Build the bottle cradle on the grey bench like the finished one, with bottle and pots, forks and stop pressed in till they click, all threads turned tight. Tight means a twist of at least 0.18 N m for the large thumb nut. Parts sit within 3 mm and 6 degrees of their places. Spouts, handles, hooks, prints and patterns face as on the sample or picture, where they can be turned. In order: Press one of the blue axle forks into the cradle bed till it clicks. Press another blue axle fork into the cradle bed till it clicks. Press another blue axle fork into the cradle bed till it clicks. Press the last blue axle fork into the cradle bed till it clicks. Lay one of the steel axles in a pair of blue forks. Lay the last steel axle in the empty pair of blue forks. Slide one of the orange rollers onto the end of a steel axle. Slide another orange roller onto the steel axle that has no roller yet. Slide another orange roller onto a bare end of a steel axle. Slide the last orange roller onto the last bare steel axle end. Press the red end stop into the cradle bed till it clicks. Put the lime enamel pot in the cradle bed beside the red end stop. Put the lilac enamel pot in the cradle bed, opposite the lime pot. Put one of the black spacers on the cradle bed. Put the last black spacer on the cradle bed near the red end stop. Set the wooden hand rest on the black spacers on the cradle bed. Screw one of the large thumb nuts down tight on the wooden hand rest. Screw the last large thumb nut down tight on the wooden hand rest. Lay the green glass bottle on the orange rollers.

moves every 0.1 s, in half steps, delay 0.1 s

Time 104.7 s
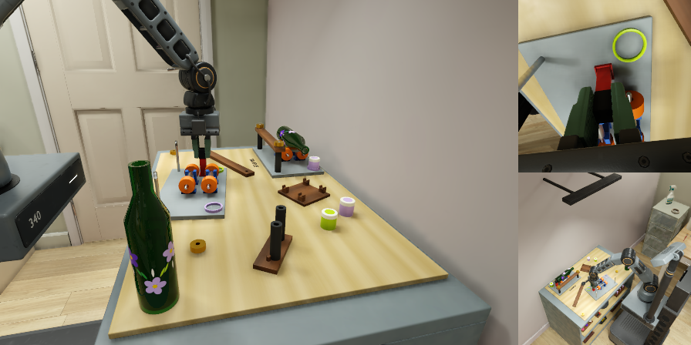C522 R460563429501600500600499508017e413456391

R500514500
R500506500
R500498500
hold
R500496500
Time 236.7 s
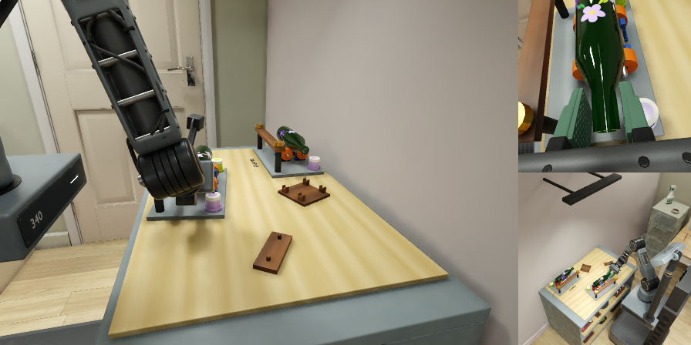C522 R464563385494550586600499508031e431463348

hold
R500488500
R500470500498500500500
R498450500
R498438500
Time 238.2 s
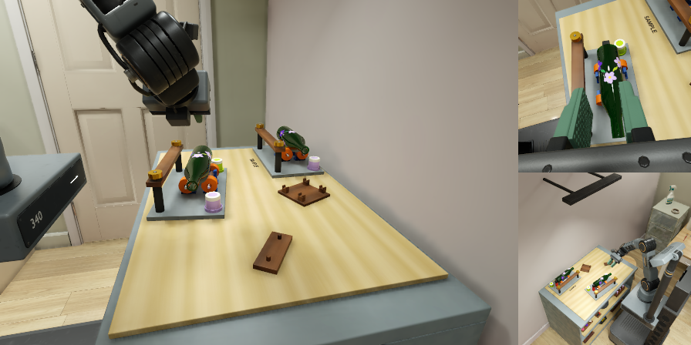C522 R464527385494551586600499508031e407444352

hold
hold
hold
R502502500
hold
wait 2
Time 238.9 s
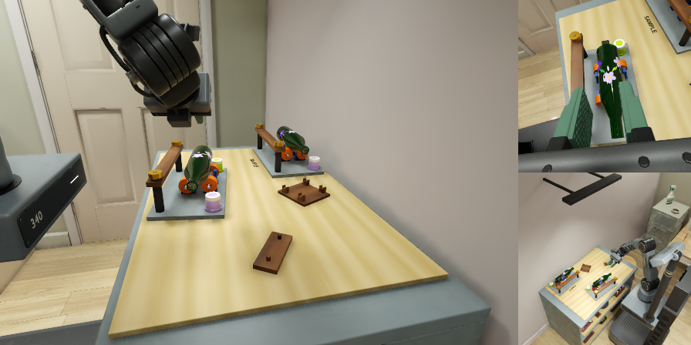C522 R464528385493550586600499508031e407444352

hold
hold
hold
hold
hold
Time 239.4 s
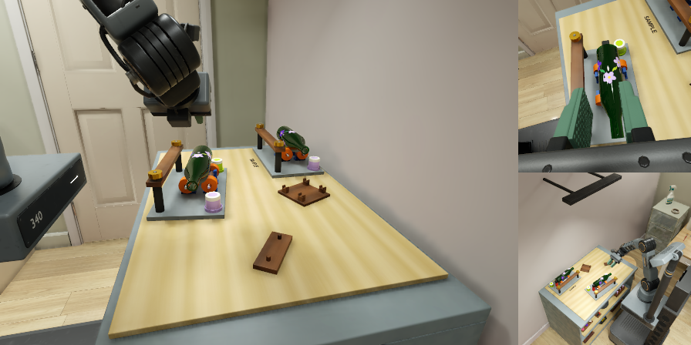C522 R464528385494550586600499508031e407444352

hold
hold
hold
hold
hold
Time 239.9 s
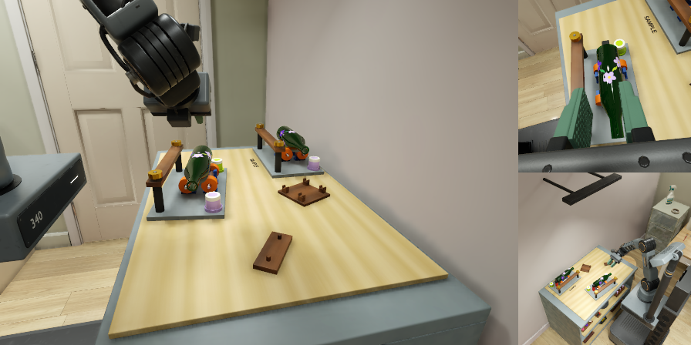C522 R464528385494550586600499508031e407444352

done
